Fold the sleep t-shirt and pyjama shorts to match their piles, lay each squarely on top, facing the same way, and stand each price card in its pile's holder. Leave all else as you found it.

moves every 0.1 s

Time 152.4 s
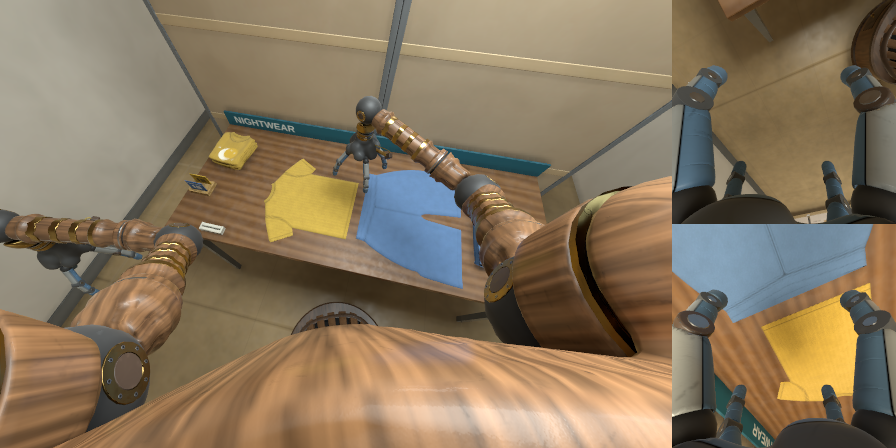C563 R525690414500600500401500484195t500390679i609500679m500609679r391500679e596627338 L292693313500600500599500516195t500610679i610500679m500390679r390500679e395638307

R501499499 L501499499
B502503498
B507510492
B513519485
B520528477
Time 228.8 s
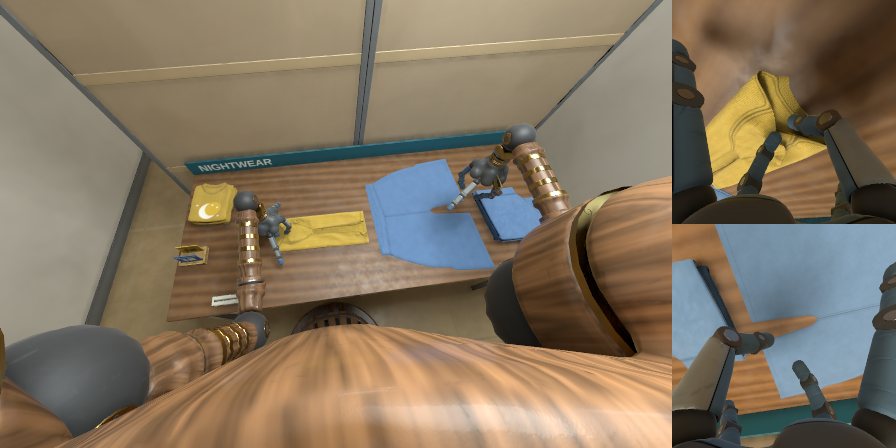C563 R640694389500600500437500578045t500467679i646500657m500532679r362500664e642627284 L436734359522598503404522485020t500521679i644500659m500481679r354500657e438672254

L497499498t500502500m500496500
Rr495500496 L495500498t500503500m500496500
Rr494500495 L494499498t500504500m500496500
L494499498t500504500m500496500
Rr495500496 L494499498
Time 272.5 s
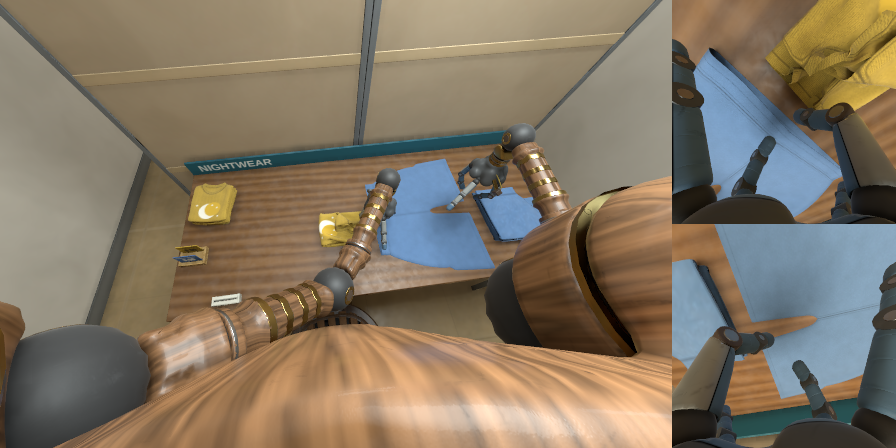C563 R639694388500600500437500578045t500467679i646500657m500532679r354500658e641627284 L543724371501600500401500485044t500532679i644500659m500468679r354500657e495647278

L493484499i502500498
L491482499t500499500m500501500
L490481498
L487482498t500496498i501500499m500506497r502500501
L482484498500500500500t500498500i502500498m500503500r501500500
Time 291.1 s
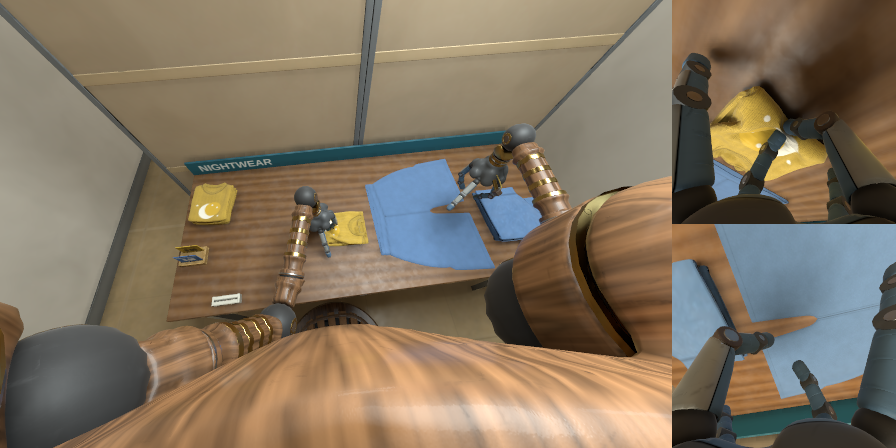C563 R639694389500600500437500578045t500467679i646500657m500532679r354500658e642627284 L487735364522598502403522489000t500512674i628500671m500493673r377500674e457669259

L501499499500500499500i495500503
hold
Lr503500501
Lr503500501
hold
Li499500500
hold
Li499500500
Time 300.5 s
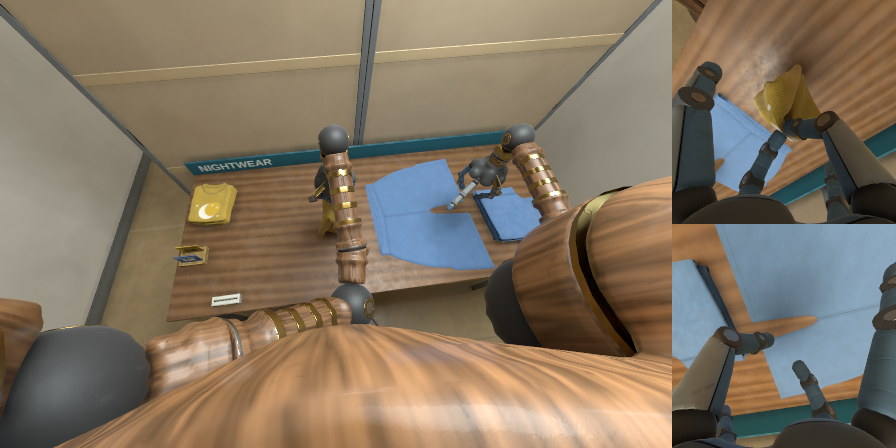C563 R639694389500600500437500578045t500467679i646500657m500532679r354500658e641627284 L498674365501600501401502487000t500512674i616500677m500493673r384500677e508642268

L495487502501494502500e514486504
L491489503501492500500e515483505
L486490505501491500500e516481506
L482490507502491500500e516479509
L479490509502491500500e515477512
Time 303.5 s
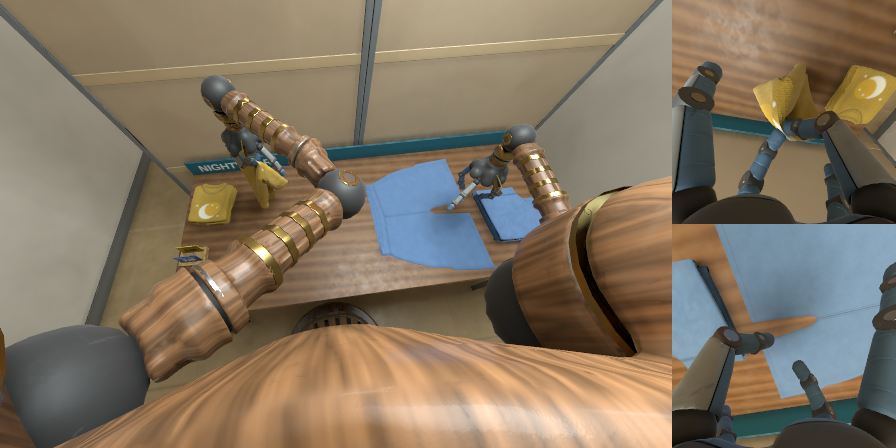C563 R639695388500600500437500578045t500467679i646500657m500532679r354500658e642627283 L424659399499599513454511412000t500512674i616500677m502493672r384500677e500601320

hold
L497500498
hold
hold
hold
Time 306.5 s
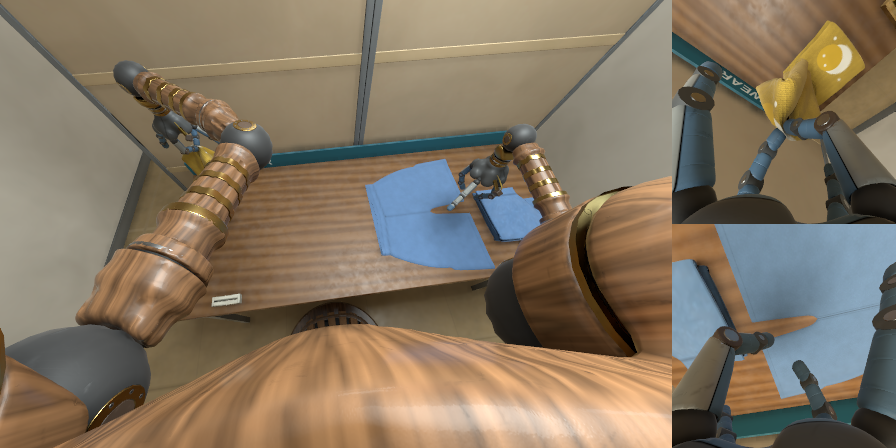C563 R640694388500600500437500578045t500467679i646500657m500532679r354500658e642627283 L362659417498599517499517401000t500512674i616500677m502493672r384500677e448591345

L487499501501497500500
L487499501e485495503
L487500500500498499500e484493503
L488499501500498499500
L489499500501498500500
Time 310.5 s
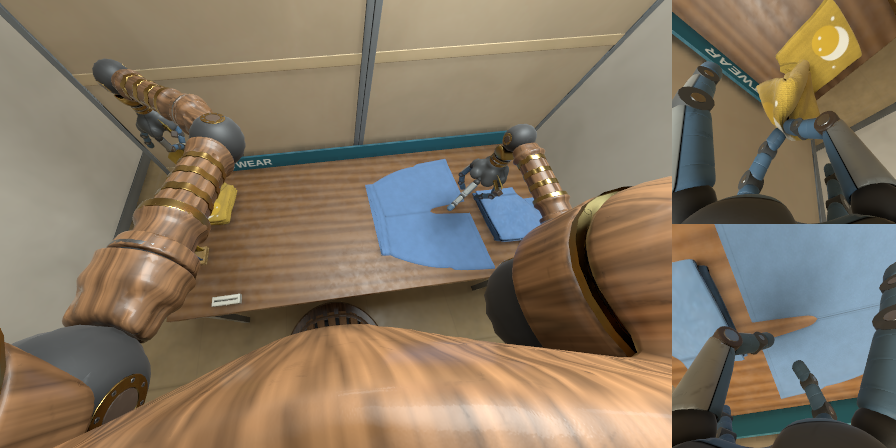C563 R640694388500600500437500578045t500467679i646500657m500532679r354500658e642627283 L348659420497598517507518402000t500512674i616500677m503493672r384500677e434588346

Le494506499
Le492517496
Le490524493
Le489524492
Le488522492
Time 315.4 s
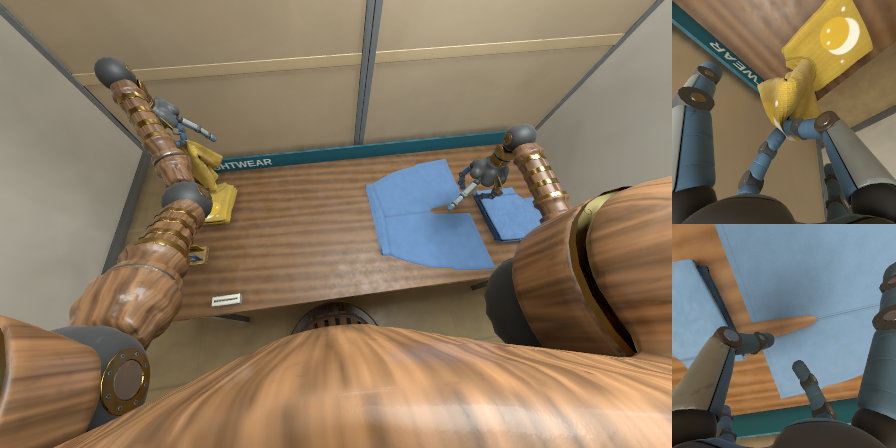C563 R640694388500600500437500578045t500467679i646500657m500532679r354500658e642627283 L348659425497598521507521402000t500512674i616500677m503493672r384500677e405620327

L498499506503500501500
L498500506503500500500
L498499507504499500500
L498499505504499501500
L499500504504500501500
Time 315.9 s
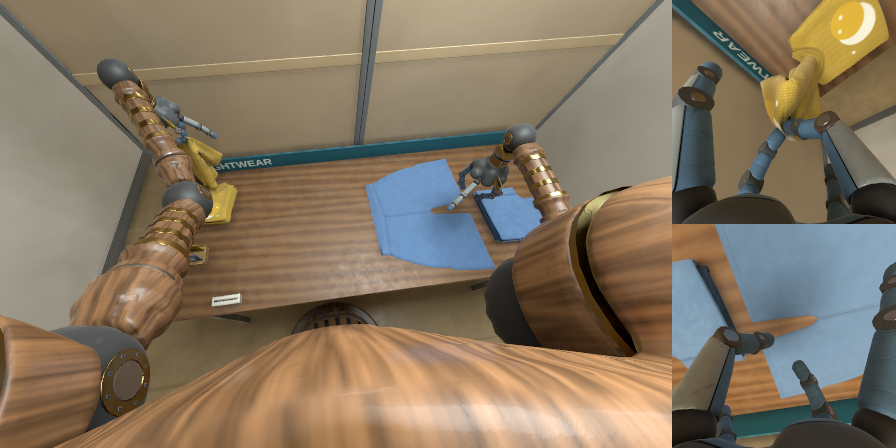C563 R640694388500600500437500578045t500467679i646500657m500532679r354500658e642627283 L347659430496596526508527404000t500512674i616500677m503493673r384500677e405620327

L499502502504500500500
L499504499504500500500
L499509497504500501500
L499514497503500501500
L499514496503500500500
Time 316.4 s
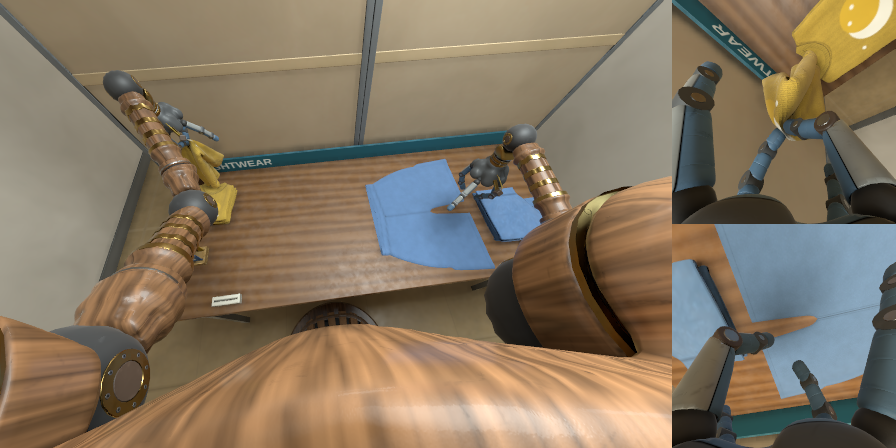C563 R640694388500600500437500578045t500467679i646500657m500532679r354500658e642627283 L347664430495594532507533406000t500512674i616500677m503493673r384500677e406625324

L500512495503500500500
L500510492503500500500
L500509489503500500500
L501507486503500501500
L501507483503500501500
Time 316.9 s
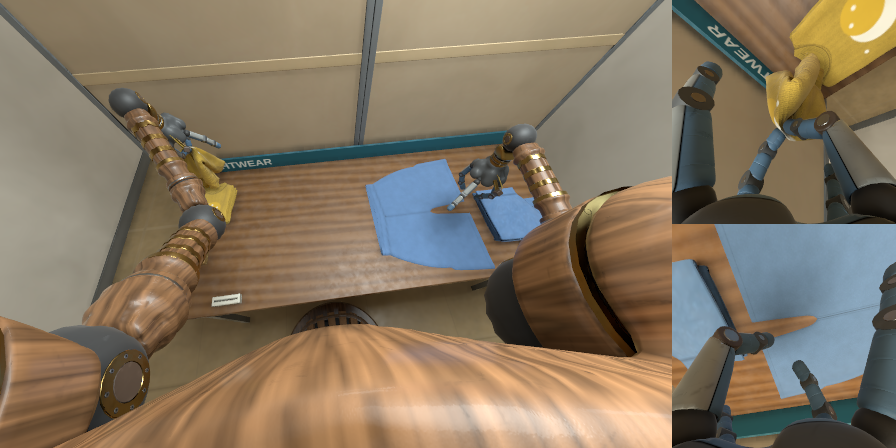C563 R640694388500600500437500578045t500467679i646500657m500532679r354500658e642627283 L348669425494592538507538408000t500512674i616500677m503493673r384500677e409634318

L501507482502500500500
L500506483502500500500
L500505485502500500500
L500506486502500500500
L500505486502500500500
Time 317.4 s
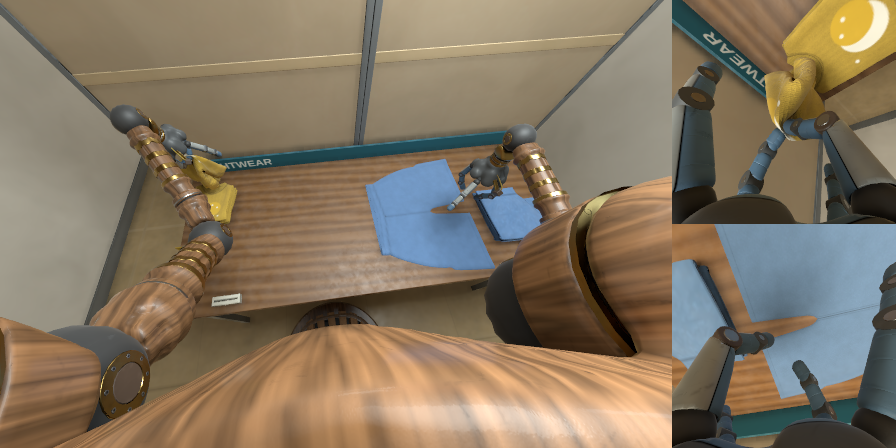C563 R640694388500600500437500578045t500467679i646500657m500532679r354500658e642627283 L348673417494591541507542409000t500512674i616500677m503493673r384500677e412642310

L500504487502500500500
L500504488
L499504489501500500500
L499504490502500500500
L500503491
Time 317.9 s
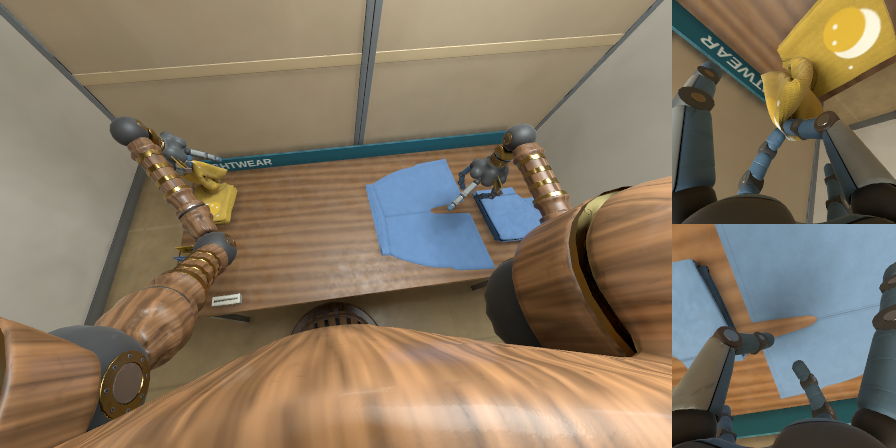C563 R640694388500600500437500578045t500467679i646500657m500532679r354500658e642627283 L349675412493589544507545411000t500512674i616500677m503493673r384500677e414648305

L500503491
L500502492501500500500
L500501493
L500501493501500500500
L499501494
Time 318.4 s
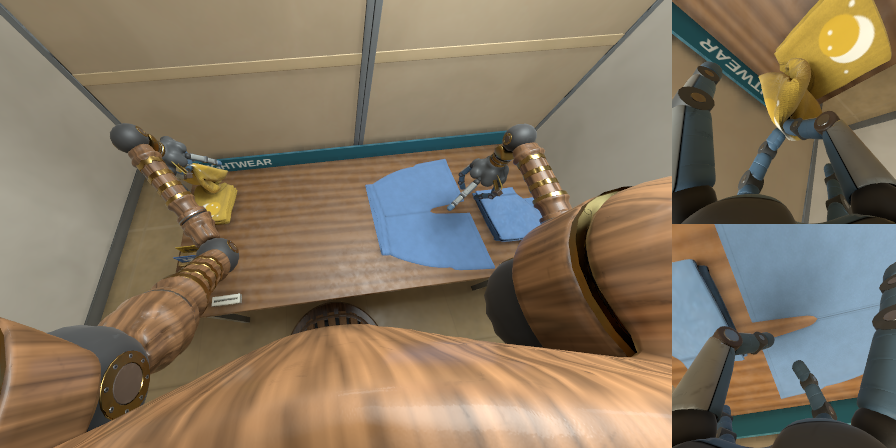C563 R640694388500600500437500578045t500467679i646500657m500532679r354500658e642627284 L349676408493589546507546411000t500512674i616500677m503493673r384500677e415651301

L499502494
L499501495501500500500
L499501495
hold
hold
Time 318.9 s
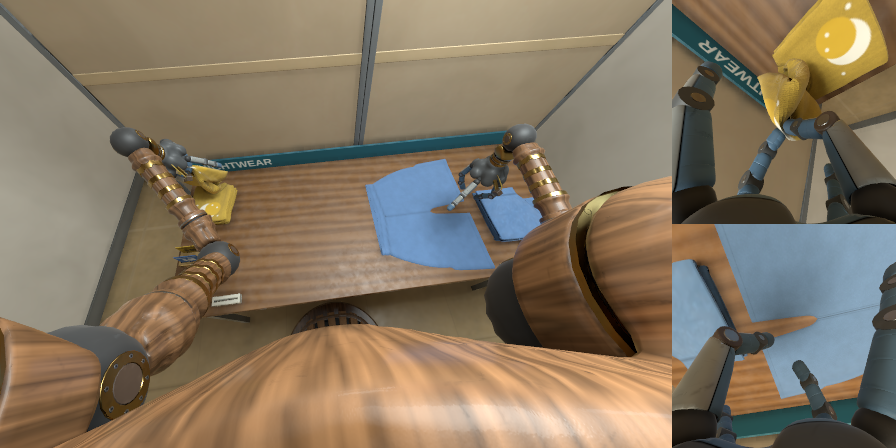C563 R640694388500600500437500578045t500467679i646500657m500532679r354500658e642627284 L349677407493588546506547412000t500512674i616500677m503493673r384500677e416652299

L500499499
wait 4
L499501497
L499502495
L499503494
L500503494499500499500
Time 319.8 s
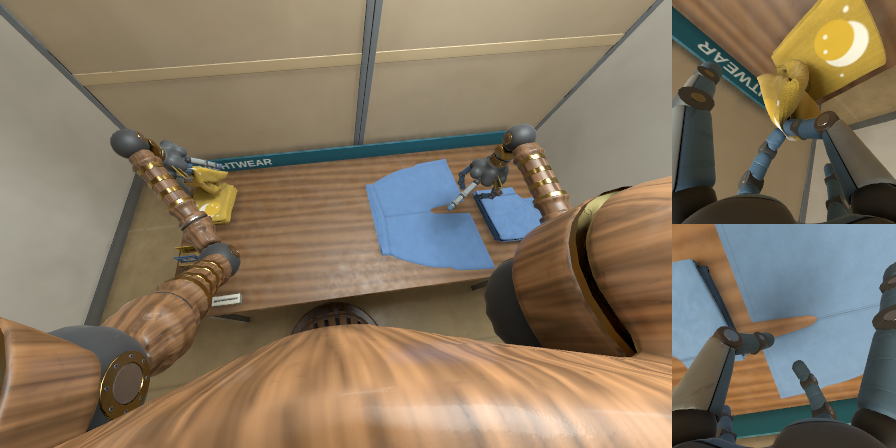C563 R640694388500600500437500578045t500467679i646500657m500532679r354500658e642627284 L349678406493588546506547412000t500512674i616500677m503493673r384500677e416653298

L500503493
L499504492499500500500
L499505491
L499506491499500500500
L500508489
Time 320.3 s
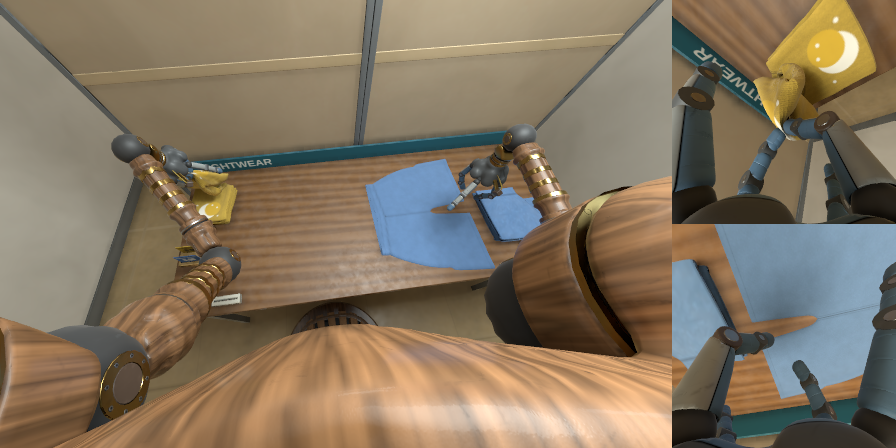C563 R640694388500600500437500578045t500467679i646500657m500532679r354500658e642627284 L349681402493589544507545411000t500512674i616500677m503493673r384500677e416655296

L500508488498500499500
L500509488
L499510488498500500500
L499512487498500500500
L500511487498500499500
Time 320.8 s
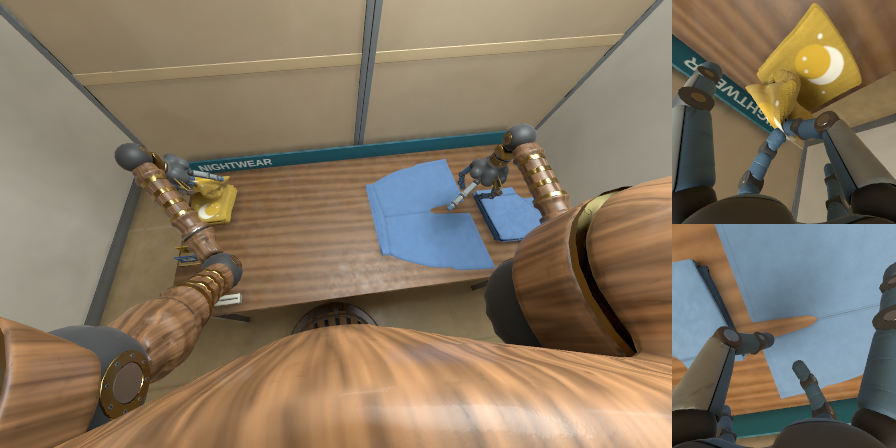C563 R640694388500600500437500578045t500467679i646500657m500532679r354500658e642627284 L349686396494591541507542409000t500512674i616500677m503493673r384500677e417657291

L500511487
L500512488499500500500
L500512489498500500500
L500510490
L499510491
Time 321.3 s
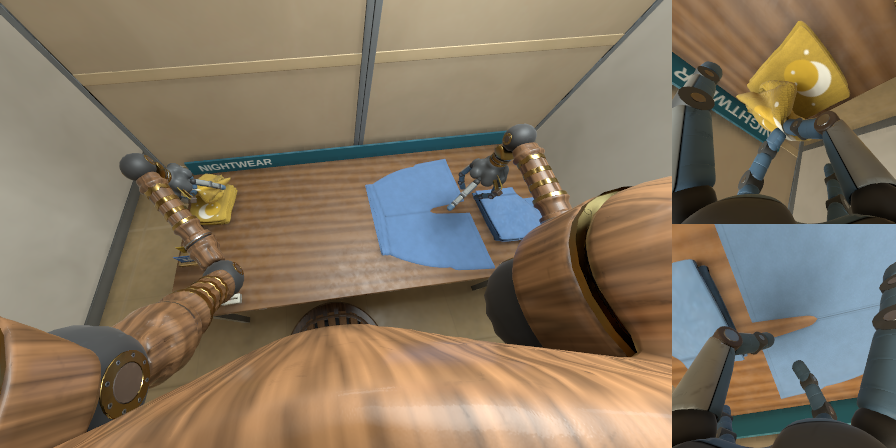C563 R640694388500600500437500578045t500467679i646500657m500532679r354500658e642627284 L350693390494592539507539408000t500512674i616500677m503493673r384500677e418660287

L499509492
L499507493499500500500
L500507494
L500506495
L500505495
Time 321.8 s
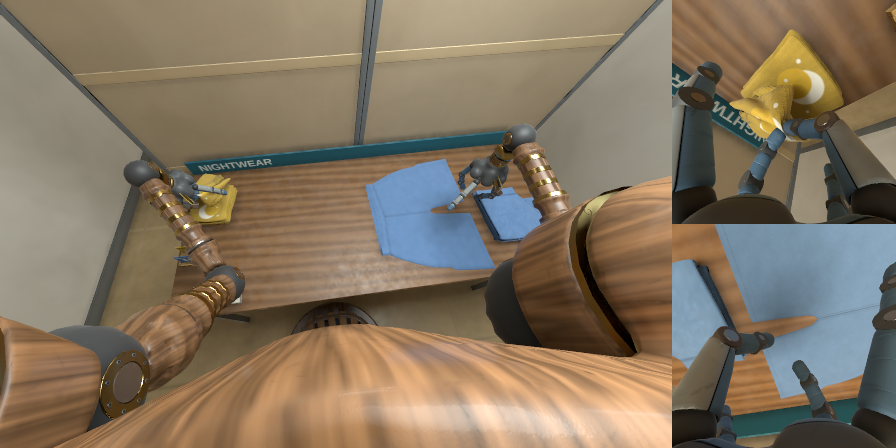C563 R640694388500600500437500578045t500467679i646500657m500532679r354500658e642627284 L350697387494592538507538408000t500512674i616500677m503493673r384500677e419661284

L499504495
L499503496
hold
hold
L499500499
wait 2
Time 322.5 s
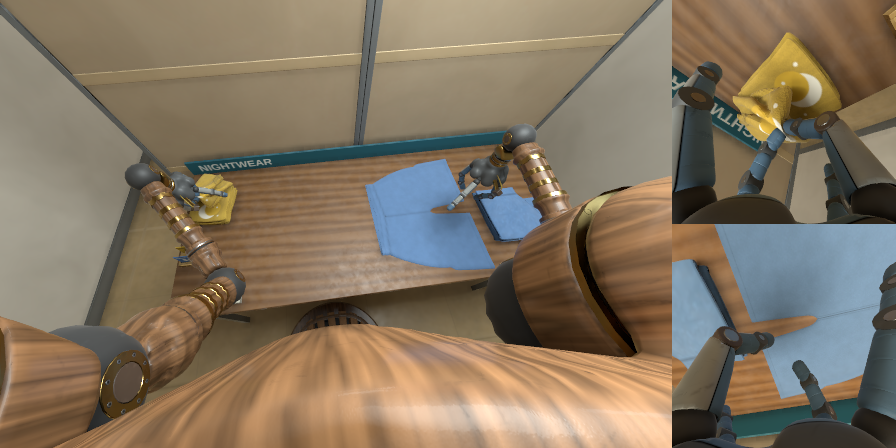C563 R640694388500600500437500578045t500467679i646500657m500532679r354500658e642627284 L350699386494593538507538408000t500512674i616500677m503493673r384500677e419662283

hold
L500501498
L500502496499500499500
L500503495
L499504495
L499505495
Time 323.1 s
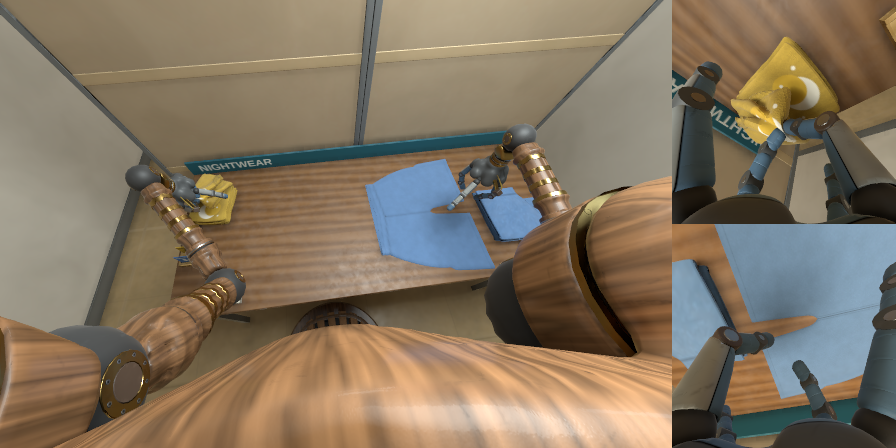C563 R640694388500600500437500578045t500467679i646500657m500532679r354500658e642627284 L350700384495593537507537407000t500512674i616500677m503493673r384500677e419662282

L500506494
L500507492499500500500
L500509492
L500510492499500500500
L500511491
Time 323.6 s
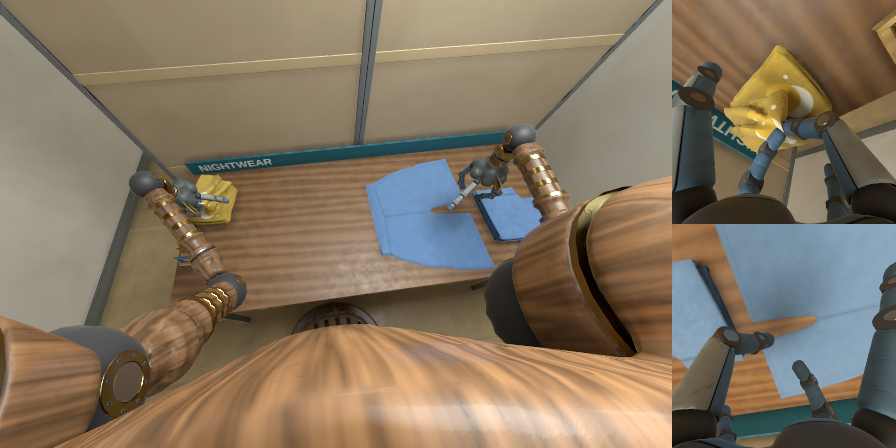C563 R640694388500600500437500578045t500467679i646500657m500532679r354500658e642627284 L351705381495593535507535407000t500512674i616500677m503493673r384500677e420664279

L499511491499500500500
L499512491
L500512492499500499500
L500511493
L499510493499500500500
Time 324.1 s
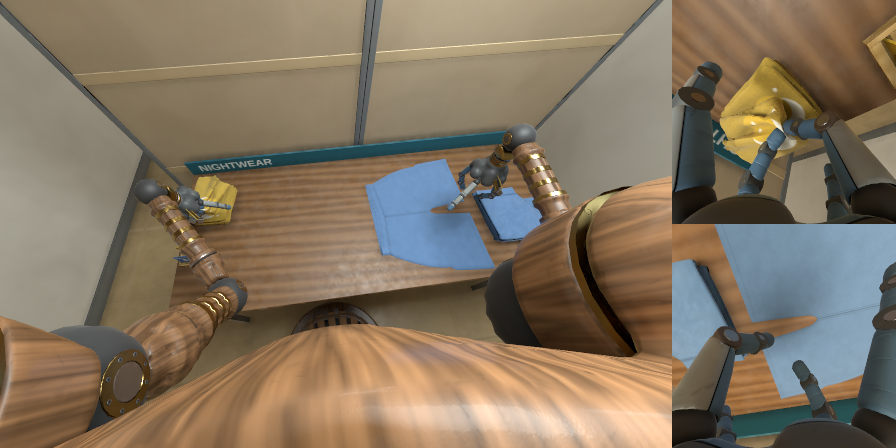C563 R640694388500600500437500578045t500467679i646500657m500532679r354500658e642627284 L351712377496594534507534406000t500512674i616500677m503493673r384500677e421665276

L499510493498500500500
L500509495
L500508496499500500500
L499507496
L499505496
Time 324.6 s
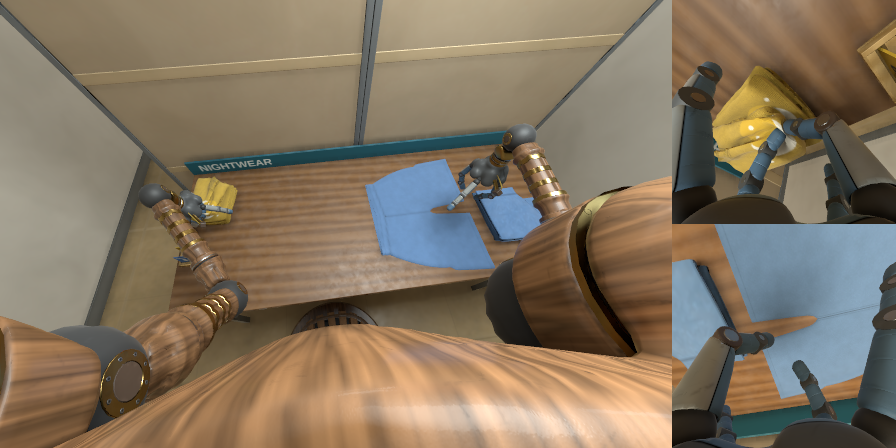C563 R640694388500600500437500578045t500467679i646500657m500532679r354500658e642627284 L351717375495595531507532405000t500512674i616500677m503493673r384500677e421666274

L499504496
L499503497499500500500
hold
hold
hold
hold
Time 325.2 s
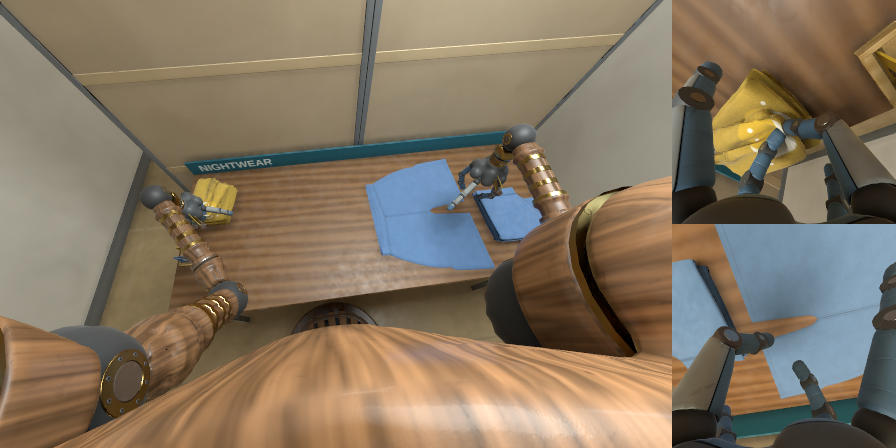C563 R640694388500600500437500578045t500467679i646500657m500532679r354500658e642627284 L351718374495595530507531405000t500512674i616500677m503493673r384500677e421666274

L500500499
hold
L500500499
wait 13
L499497500
L499494500
L499493500
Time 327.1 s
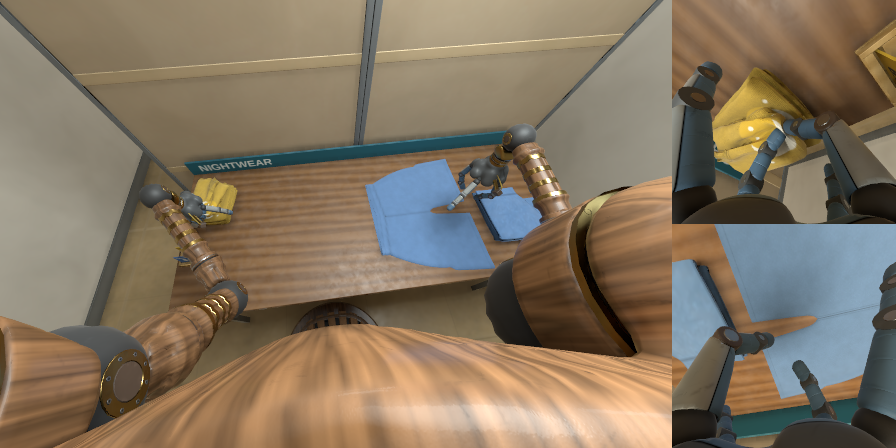C563 R640694388500600500437500578045t500467679i646500657m500532679r354500658e642627284 L351716374495595530507531405000t500512674i616500677m503493673r384500677e421666274

L499493500
L499492501499500499500
L499492501
L499492501
L499492501
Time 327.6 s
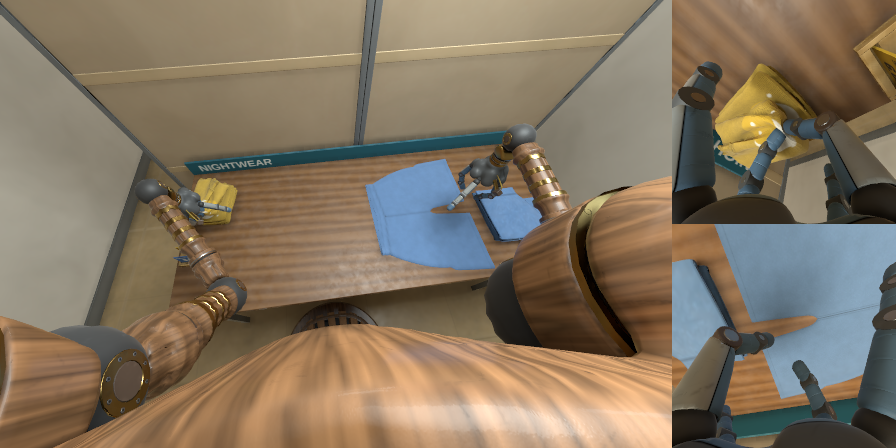C563 R640694388500600500437500578045t500467679i646500657m500532679r354500658e642627284 L351712375496595529508530405000t500512674i616500677m503493673r384500677e420665277

L499491501499500500500
L499491501
L500491502
L500491502
L499490502499500500500
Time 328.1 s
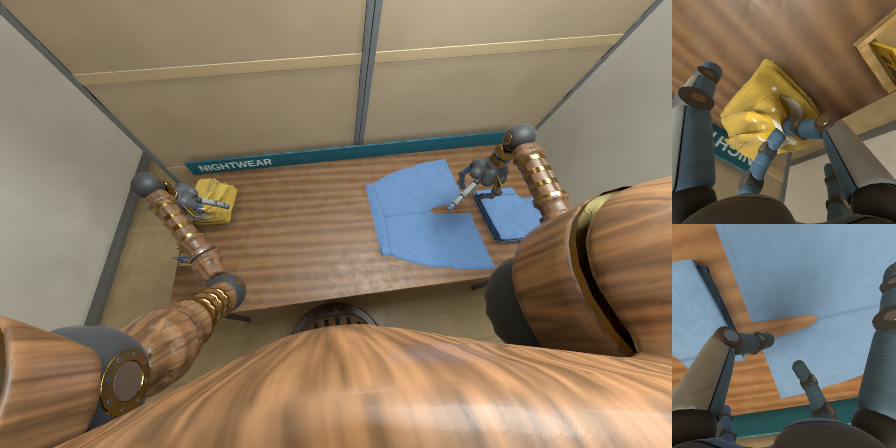C563 R640694388500600500437500578045t500467679i646500657m500532679r354500658e642627284 L351708376496596528507528404000t500512674i616500677m503493673r384500677e420664279

L499490501
L499489502
L499488503499500499500
L499488503
L499488503499500500500
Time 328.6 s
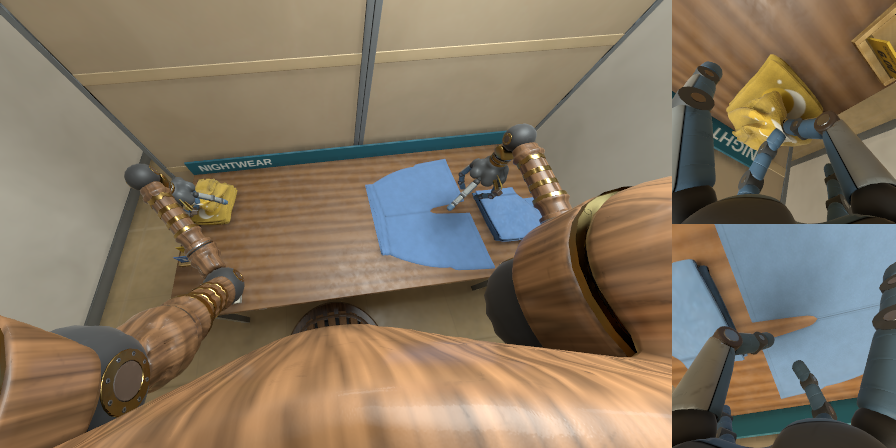C563 R640694388500600500437500578045t500467679i646500657m500532679r354500658e642627284 L351702378496596526508527404000t500512674i616500677m503493673r384500677e418662283

L499487503499500500500
L499486504e500494513
L498487504
L499486506499500500500
L498485507
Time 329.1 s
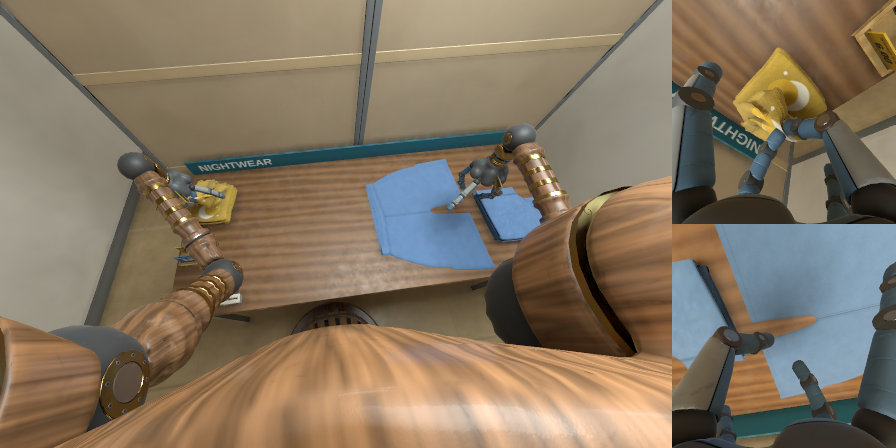C563 R640694388500600500437500578045t500467679i646500657m500532679r354500658e642627284 L350694382496597525508525404000t500512674i616500677m503493673r384500677e418659288

L498485508
L497484508
L497484509499500500500
L498483510
L499483510
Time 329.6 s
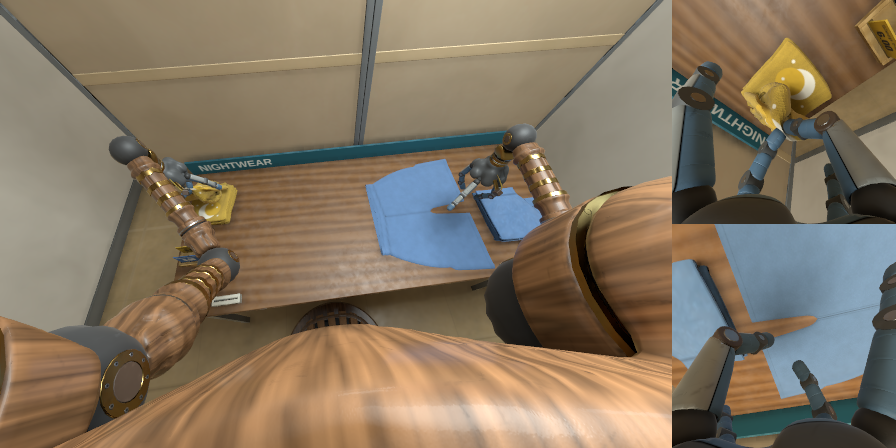C563 R640694388500600500437500578045t500467679i646500657m500532679r354500658e642627284 L350685387496597524508524403000t500512674i616500677m503493673r384500677e415655295

L499482511
L499482510499500499500
L500481509
L500481509
L502480507
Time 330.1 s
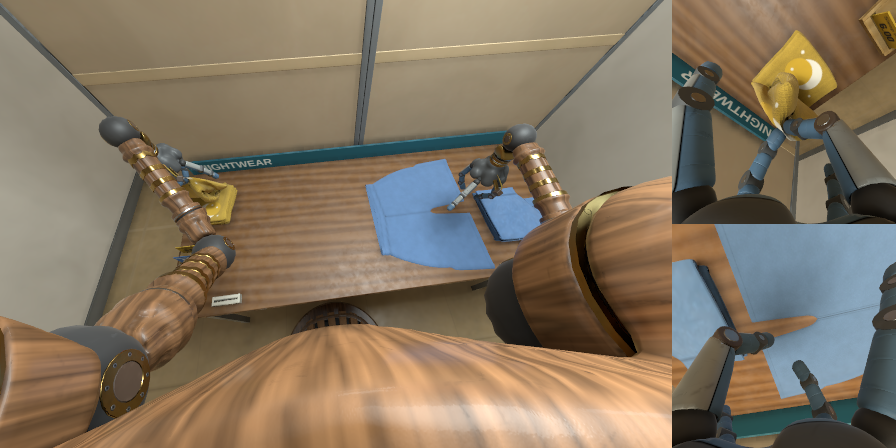C563 R640694388500600500437500578045t500467679i646500657m500532679r354500658e642627284 L350675393497597523508523403000t500512674i616500677m503493673r384500677e413649303

L504478506499500500500
L506476505
L507474503
L508472503500499500500
L509472504
